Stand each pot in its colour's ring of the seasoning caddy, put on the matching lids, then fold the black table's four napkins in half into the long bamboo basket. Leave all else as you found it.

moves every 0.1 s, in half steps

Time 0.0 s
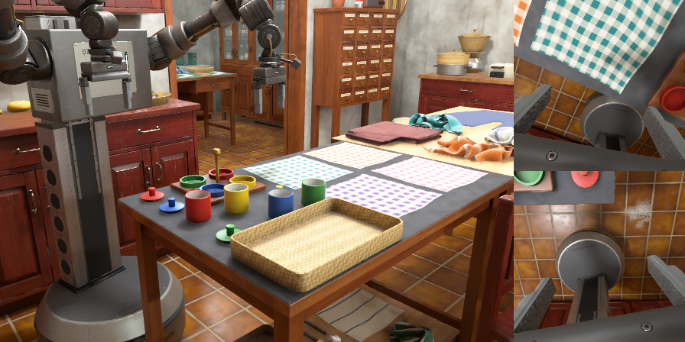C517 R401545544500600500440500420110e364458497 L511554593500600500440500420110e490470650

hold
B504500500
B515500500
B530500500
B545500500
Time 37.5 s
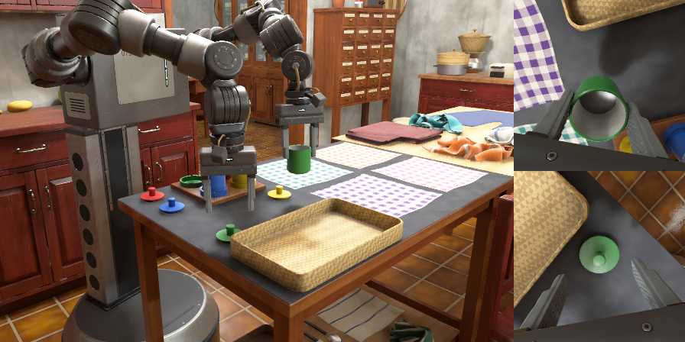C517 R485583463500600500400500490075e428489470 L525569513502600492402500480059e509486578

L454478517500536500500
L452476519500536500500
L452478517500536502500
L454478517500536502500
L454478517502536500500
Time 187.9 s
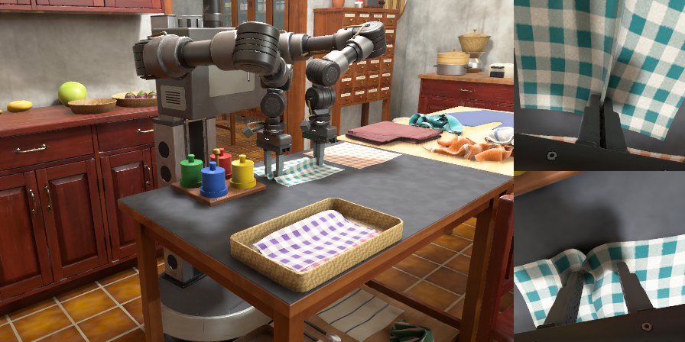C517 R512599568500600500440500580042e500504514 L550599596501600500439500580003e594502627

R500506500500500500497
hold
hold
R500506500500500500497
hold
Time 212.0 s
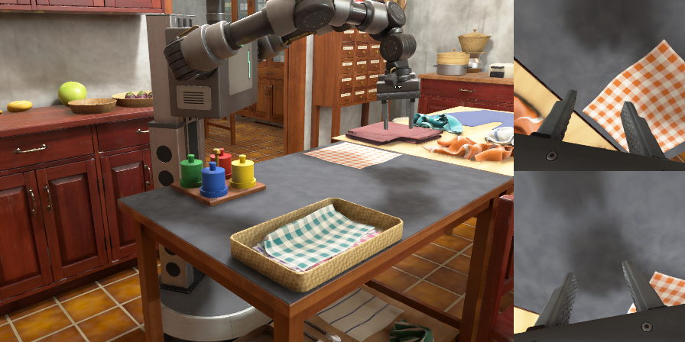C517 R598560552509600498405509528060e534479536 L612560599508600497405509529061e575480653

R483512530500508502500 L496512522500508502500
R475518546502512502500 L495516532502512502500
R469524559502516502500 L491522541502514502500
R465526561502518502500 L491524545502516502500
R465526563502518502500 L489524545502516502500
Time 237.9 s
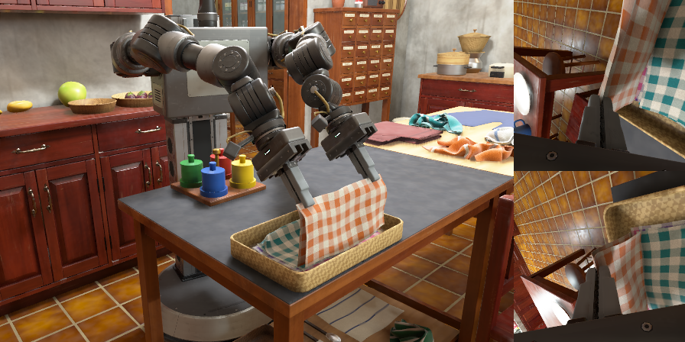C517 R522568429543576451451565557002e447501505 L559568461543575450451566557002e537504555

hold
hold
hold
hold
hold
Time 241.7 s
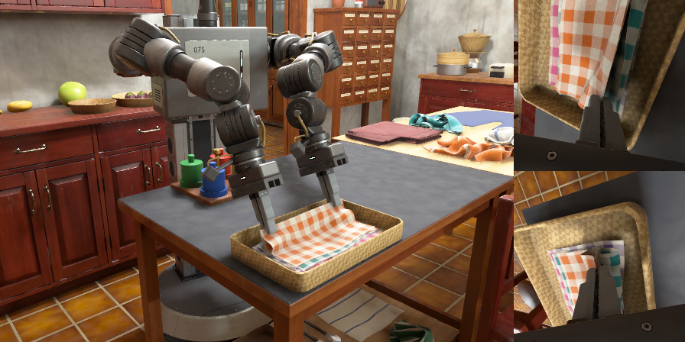C517 R506589446528591468440542568002e438503501 L543589479528591468441542568002e544509556

R495498506 L498498504
R493498509 L493498509
R491498513 L491498511500498502500
R491498513 L491500511
L495500508
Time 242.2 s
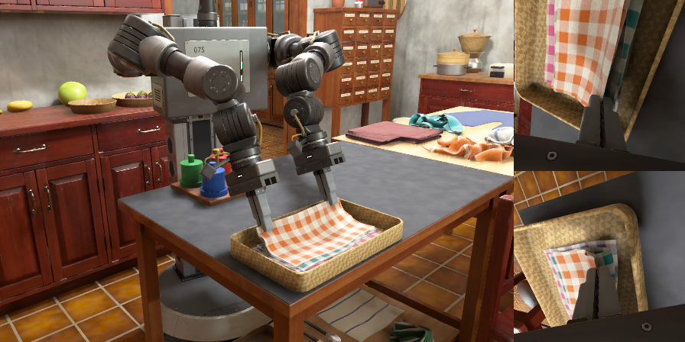C517 R504588449528590468440543568002e436501501 L541588481527591468440542568002e545509556

R498500504
hold
hold
hold
R500500500500500500528 L500500500500500500528
hold
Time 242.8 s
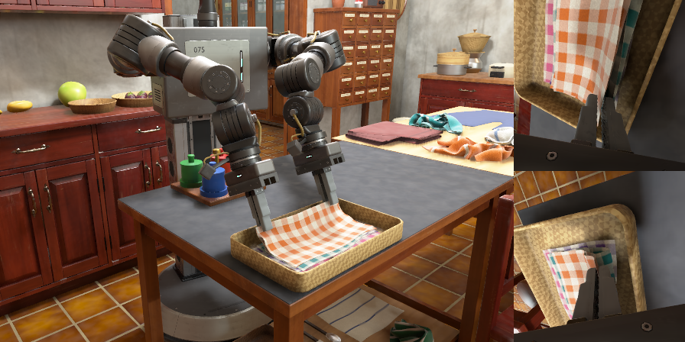C517 R504588449528590468440543568006e435501500 L541588481527591468440542568015e545508556

hold
hold
hold
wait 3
R498492502 L498492504
R495484506502500502500 L495484508
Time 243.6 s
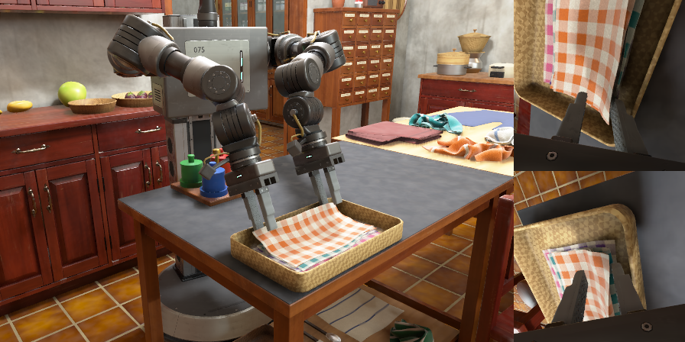C517 R504588449528591468440542568030e435501500 L541588481527591468440542568030e546508556

R491470511 L491470511502502500500
R488458517 L486460517e506464505
R486450521502500502500 L484450520e509458507
R485450525 L483448524502502500500e509450509
R487452531506502505500 L489450527506504505500e511444511
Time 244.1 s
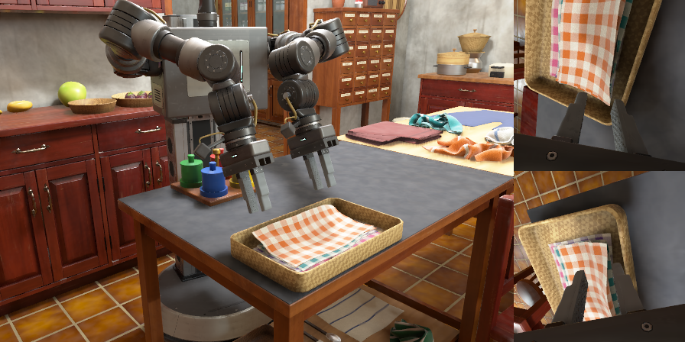C517 R501578453526591469440541569030e431492501 L538578485527591469441541569030e548500558

R488454535509506507500 L495450530509506507500e513442513
R490454537511508507500 L495454532511506507500e510444515
R490454539509506507500 L495454532509506507500e508446515
R488454539509506507500 L495456530509506507500e508444519
R488454539509506507500 L495456530509506507500e506446519
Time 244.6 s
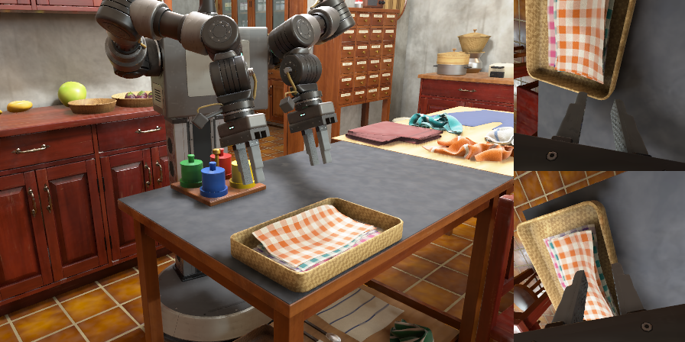C517 R498567462520595475441532574030e429483503 L536567493520595475442532575030e551485562

R490454539509506507500 L495454530509506507500e504448519
R490456539509506507500 L497456530509506507500e508456519
R490456539509506507500 L497456530509506507500
R490456537509506507500 L495456530509506507500
R490456537509506507500 L495456530510506505500e504464519
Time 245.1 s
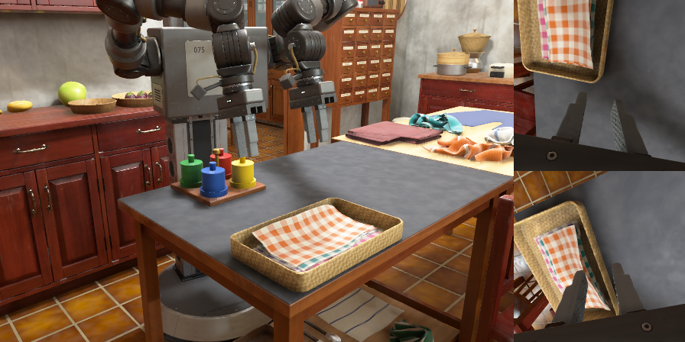C517 R495556472513597481444523580030e429474507 L535556500513597481445523580030e553475567

R490460535509506507500 L495460526508506505500e498458520
R491470527 L498470520506504505500e498466518
R494480515504502502500 L498482514504502502500
R497492506 L499492506
L500496500502500500500
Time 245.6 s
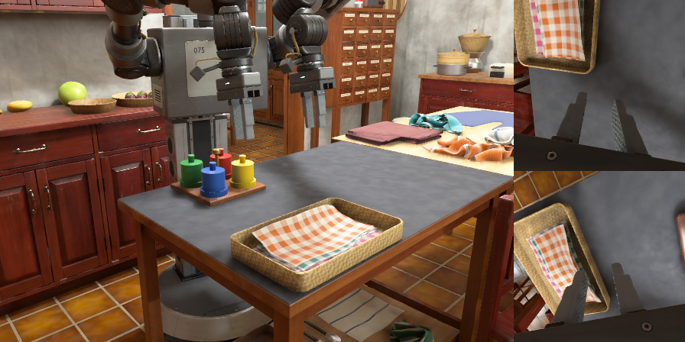C517 R493549477509598485446517582030e429469509 L534549505510598485447518582030e553468570

R500500500 L500500500
hold
hold
R500494504502502500540 L500494502500502502540
R499490508502502502540 L499490506502502502540
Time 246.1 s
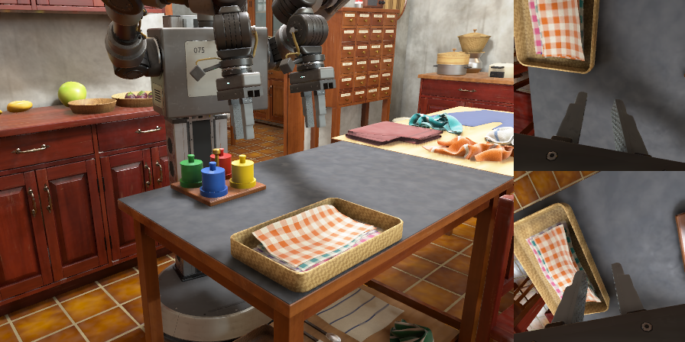C517 R493549477509599486446517582030e430469509 L534549505510598486447517583030e553468570

R497484512504502502540 L499484508504502502540
R496480516504502502540 L497480512504502502540
R496478516504502502540 L497478512504502502540
R496480516504502502540 L497480512504502502540
R496480516504504502536e501480512 L499480510504502502531
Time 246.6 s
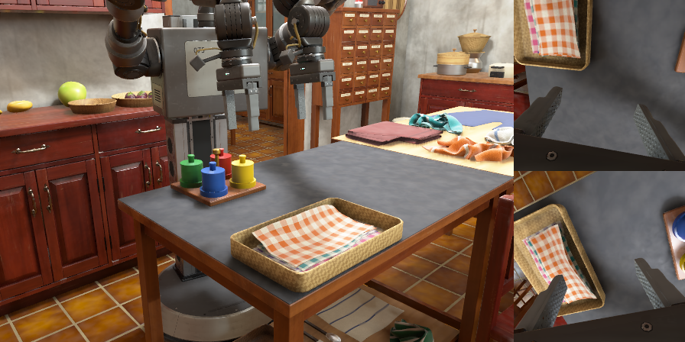C517 R492544481507599489447513584089e430466511 L534544507507599488448514584093e553465572

R496480516504504502500e500476514 L499480510504502502500e495480510
R496482514504502502500e502478514 L499482510504502502500e491478511
R497486512e503482512 L499486510e491480509
R497492506 L499492506
hold
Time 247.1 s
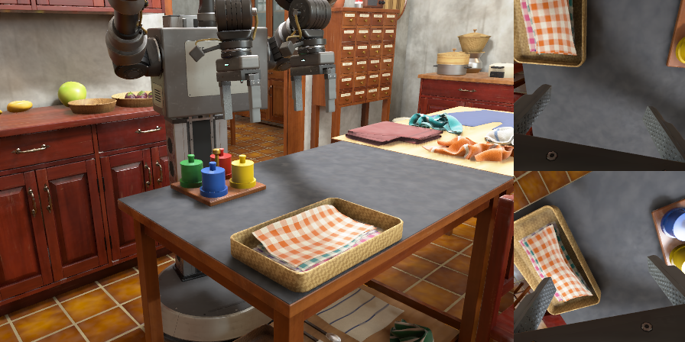C517 R491540484505599491449511585110e430461514 L533540509505599490449511585110e552461574

L500500500
hold
hold
hold
hold
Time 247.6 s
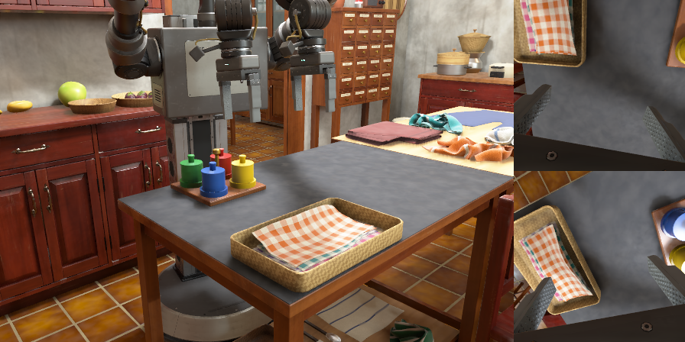C517 R491540484505599491449511585110e430461514 L533540509505599490449511585110e552461574

hold
hold
hold
hold
hold
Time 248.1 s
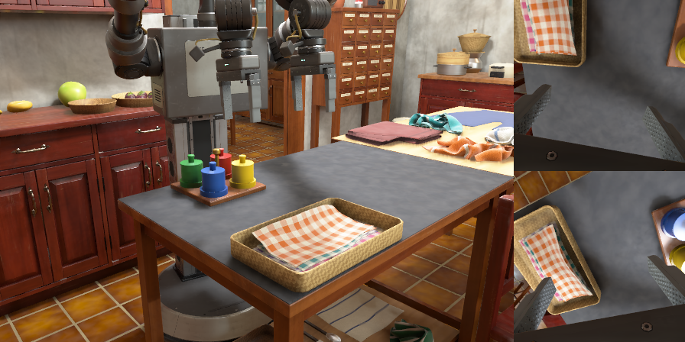C517 R491540484505599491449511585110e430461514 L533540509505599491449511585110e552461574

done
